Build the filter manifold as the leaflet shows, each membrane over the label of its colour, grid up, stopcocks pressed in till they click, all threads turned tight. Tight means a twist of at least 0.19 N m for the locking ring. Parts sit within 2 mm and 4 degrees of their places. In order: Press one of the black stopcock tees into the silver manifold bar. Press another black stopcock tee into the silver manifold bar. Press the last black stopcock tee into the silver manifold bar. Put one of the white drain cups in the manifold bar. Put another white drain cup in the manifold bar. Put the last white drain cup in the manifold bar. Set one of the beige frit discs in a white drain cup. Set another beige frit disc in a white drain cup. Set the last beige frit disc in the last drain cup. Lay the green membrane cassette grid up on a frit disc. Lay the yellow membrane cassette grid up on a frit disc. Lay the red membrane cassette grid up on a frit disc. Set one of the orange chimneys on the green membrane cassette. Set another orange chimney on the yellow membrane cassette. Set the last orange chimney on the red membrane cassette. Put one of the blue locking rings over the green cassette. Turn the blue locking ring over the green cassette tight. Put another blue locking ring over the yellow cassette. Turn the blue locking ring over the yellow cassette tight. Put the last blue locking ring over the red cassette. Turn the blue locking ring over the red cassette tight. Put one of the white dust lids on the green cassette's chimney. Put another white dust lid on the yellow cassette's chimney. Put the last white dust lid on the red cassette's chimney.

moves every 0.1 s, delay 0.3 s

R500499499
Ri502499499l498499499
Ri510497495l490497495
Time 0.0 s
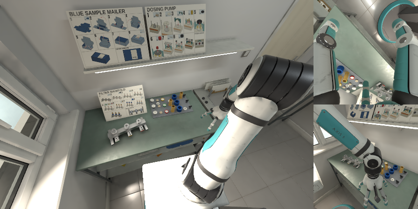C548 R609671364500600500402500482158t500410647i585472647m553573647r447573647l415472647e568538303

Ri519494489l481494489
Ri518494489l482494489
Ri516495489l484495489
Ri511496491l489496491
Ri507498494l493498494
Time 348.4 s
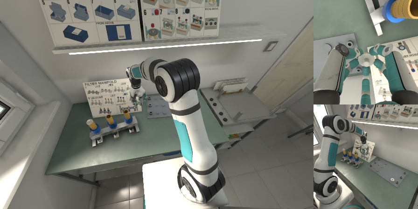C548 R471653394501600500445500584035t500476646i525492646m516521647r485521646l477492647e519545315

R459494469500490501500
R458498468500490500500
R458499468499490500500
R461499471499491501500m496494497r503495498
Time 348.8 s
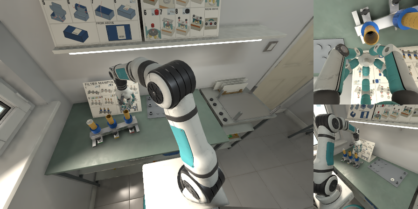C548 R453645381501600500434501575035t500476646i525492646m516521647r485521646l477492647e514544309

R466499474500492501500
R474499479500494501500
R483499485500496501500
R492499493500498500500
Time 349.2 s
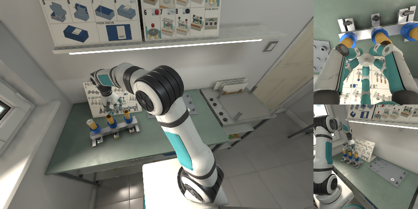C548 R433645366501600500423501564035t500476646i525492646m516521647r485521646l477492647e505547305

R498499498500499500500
hold
R502499499
hold
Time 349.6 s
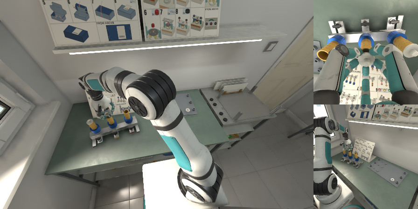C548 R426645362501600500420501560035t500476646i525492646m516521647r485521646l477492647e503548304

R503504499500500501500
R504509499
R503510499500500501500
R501508499
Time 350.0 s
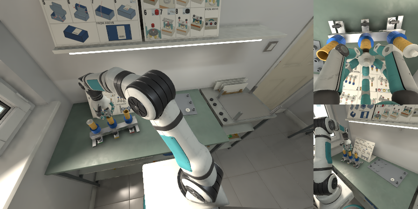C548 R426645361501600500420501560035t500476646i525492646m516521647r485521646l477492647e503548304

R501507499
R502506499
hold
R501499499
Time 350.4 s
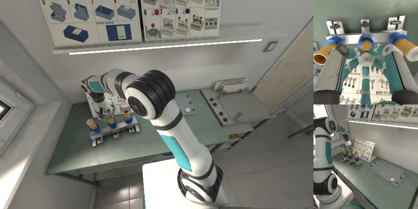C548 R426649361500600500420500559035t500476646i525492646m516521647r485521646l477492647e503548305

hold
hold
hold
Rt500502500i497500499m498497499r502498499l503501499
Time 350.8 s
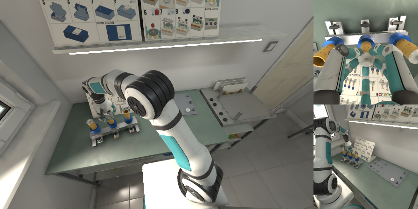C548 R426651361500600500420500559035t500476646i525492646m516521646r485521646l477492647e502548305

Rt500501500i499500500m500499500r500499500l501500500
Rt500499500i501500500m500501500r500501500l499500500
Rm500501500r499501500
Rt500499500i501500500m501501500l499500500
Rt500499500i501500500r499501500l499500500
Rt500495500i505499500m503504500r497504500l495498500
Rt500494500i505498500r497504500l494498500
hold
Ri501499500
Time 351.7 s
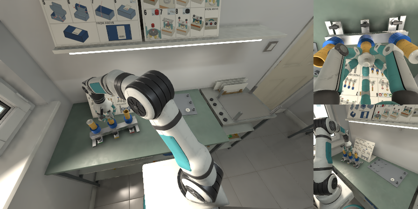C548 R426651361500600500420500559040t500473647i527491647m517523647r484523647l475492647e502548305

hold
hold
R502494499
R502485499
R502476499t500498500i502500500m500501500r499501500l498500500
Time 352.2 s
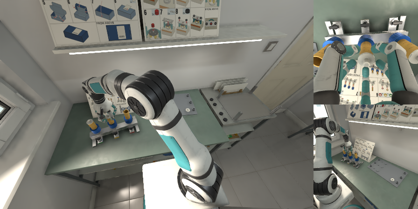C548 R426651361500600500420500559049t500468647i531490647m520527647r481526647l470490647e502548305

R503471500
R509476502500502500500
R517485505500504500500
R529495508500506500500
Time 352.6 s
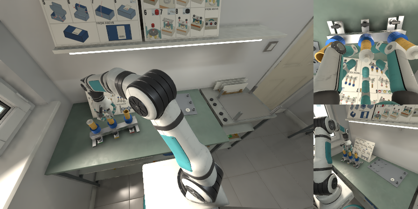C548 R427646361499600500420500559050t500467647i531490647m520527647r481526647l469490647e504547304

R540503512500508500500
R547507514500509500500
R551509515500510500500
R552509516500510499500
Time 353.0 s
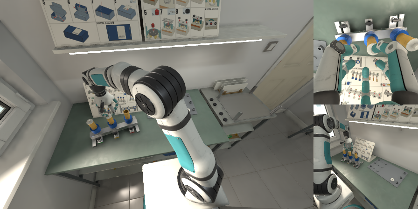C548 R434639364499600500423500564052t500466647i533490647m520527647r480527647l468490647e509543303

R552509516500510499500
R552510516500511500500
R552512516501511500500
R551513515500510499500
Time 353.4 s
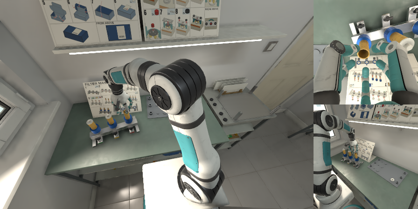C548 R454643371499600500433500574052t500466647i533490647m520527647r480527647l468490647e518539302

R551513515500510499500
R551514516500510500500
R551514516501510500500
R551514515500510499500
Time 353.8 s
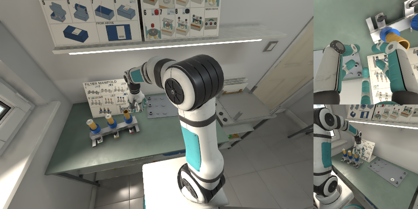C548 R476649378499600500446500584052t500466647i533490647m520527647r480527647l468490647e526537303

R551514515500510499500
R551514516500511500500
R551514516501511500500
R551514515501510499500
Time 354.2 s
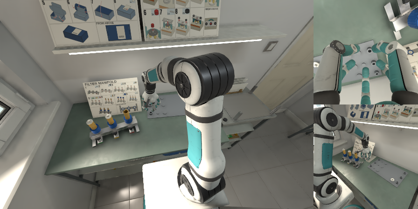C548 R498655385499600500459500591052t500466647i533490647m520527647r480527647l468490647e532537306

R551514515500510499500
R551514515500510500500
R551514516500510500500
R551513516501510499500
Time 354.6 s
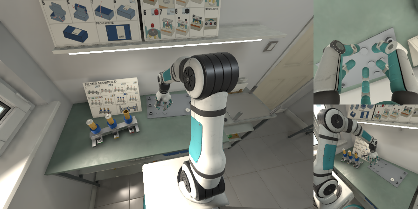C548 R519662392499600500474500597052t500466647i533490647m520527647r480527647l468490647e538539312

R551514515501510499500
R550514515500511500500
R550514516500511500500
R549513515500510499500
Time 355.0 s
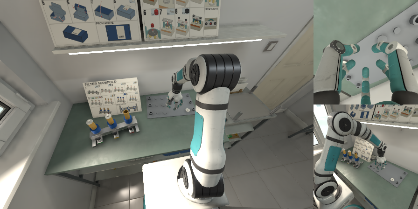C548 R541668399499600500489500599052t500466647i533490647m520527647r480527647l468490647e545543319

R545512513501509499500
R537510511501507499500
R527507508500505500500
R516504504500503500500
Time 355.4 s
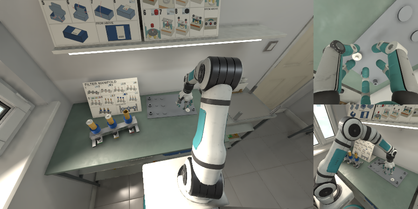C548 R563675406499600499505501600052t500466647i533490647m520527647r480527647l468490647e553549327

R507501501
R501499500
hold
hold
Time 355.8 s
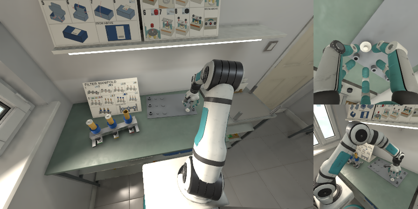C548 R575678410499600499513501599052t500466647i533490647m520527647r480527647l468490647e559553331

hold
hold
R499499499
hold
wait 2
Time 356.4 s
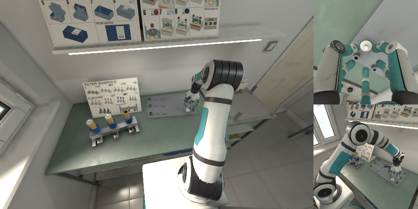C548 R575678411499600500513500599052t500466647i533490647m520527647r480527647l468490647e559553331

R500510499
R500522499500501499500
R499532499
R499535499
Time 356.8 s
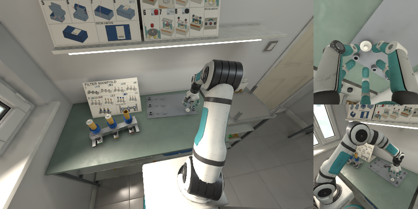C548 R575679411499600500513500599052t500466647i533490647m520527647r480527647l468490647e559553331

R500530498
R501521499
R500510499
hold
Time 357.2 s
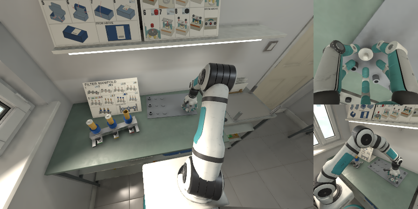C548 R575693410500600499514501599052t500466647i533490647m520527647r480527647l468490647e560559337

hold
Rt500503500i498500500m499498500r501498500l503500500
Rt500506500i495501500m497495500r503496500l506501500
hold
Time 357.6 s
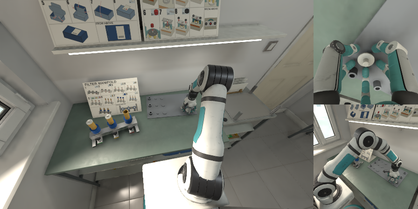C548 R575697410500600500514500599052t500466647i533490647m519527647r480527647l467490647e560562339

Rt500506500i495502500m497495500r503496500l506502500
Rt500506500i495502500m497495500r503496500l506502500
Rt500506500i495502500m497495500r503496500l506502500
Rt500501500i495502500m499499500r504496500l503501500
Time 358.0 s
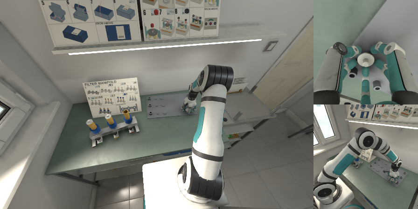C548 R575697410500600500514500599041t500472647i528491647m517523647r483523647l473491647e560562339

Rt500500499i495502500r501500499l501500499
Rt500505498i496501498m496495497r503496497l506502497
Rt500508497i494502496m494492496r505493496l509503496
R501500499
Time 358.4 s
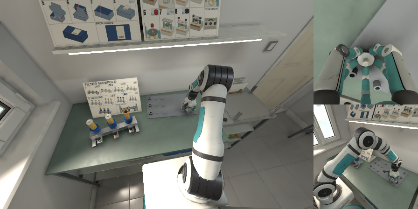C548 R575696411500600500514500599036t500475648i524492647m516521648r484522648l476492648e560562339

hold
Rt500506498m494493497
hold
hold
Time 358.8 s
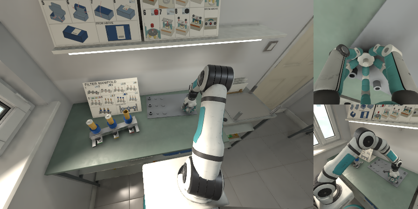C548 R575697410500600500514500599035t500476647i524492646m516521647r485521647l476492647e560562339

R499490499
R497481498500499500500
R490476496501497500500
R480477492500496500500
R468478489500494500500
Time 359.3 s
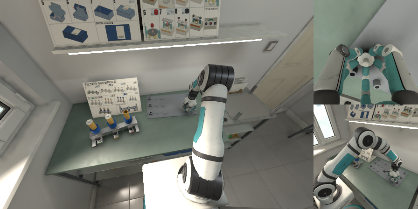C548 R574694410500600500514500599035t500476647i524492646m516521647r485521647l476492647e560561338

R458480486500491500500
R453481485500490500500
R452481484499490500500
R453481484499490500500
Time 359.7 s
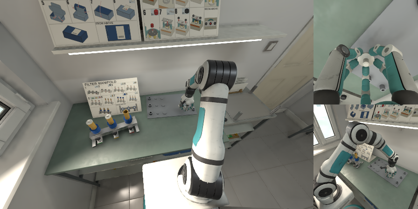C548 R564685407500600501506499600035t500476647i524492646m516521647r485521647l476492647e555554333

R453481484500490501500
R453480484500490501500
R453480484500490501500
R452481484500490500500
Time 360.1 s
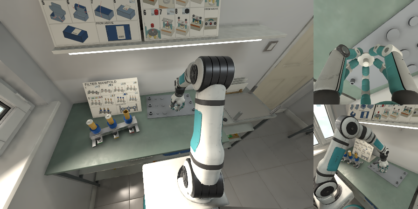C548 R543677400501600500491500600035t500476647i524492646m516521647r485521647l476492647e546547325

R452481484500490500500
R453480484499490501500
R453480484499490501500
R453480485500490501500
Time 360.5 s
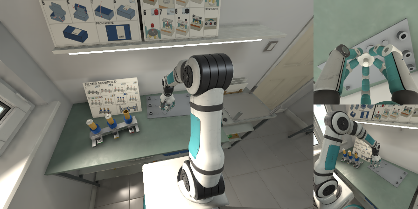C548 R519668393501600501474499597035t500476647i524492646m516521647r485521647l476492647e537541315

R453481484500490501500
R454480484499490500500
R453480484500490500500t500506497i495502498m493493496l508503497
R453481484500490501500
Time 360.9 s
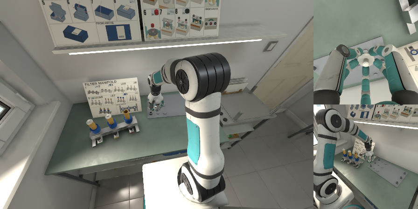C548 R501660387501600501461500592035t500476647i524492646m516521647r485521647l476492647e532539310

R453481484500490501500
R453480485499490501500
R454481485499490501500
R456486485500491500500
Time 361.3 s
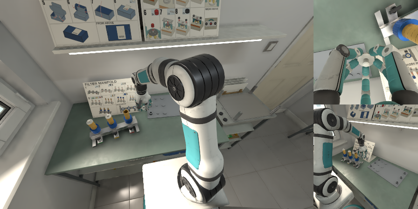C548 R478651380501600501446500584035t500476647i524493646m515521647r484521647l476492647e526538305

R460490486500492500500
R469495489500493501500
R480498493500495501500
R491499496
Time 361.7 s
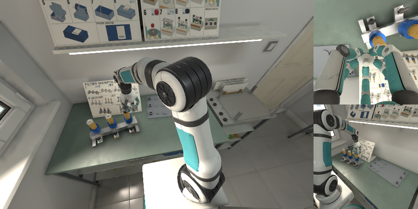C548 R460645374501600500436500577035t500476647i524493646m515521647r484521647l476492647e521539304

R498499498
hold
hold
hold
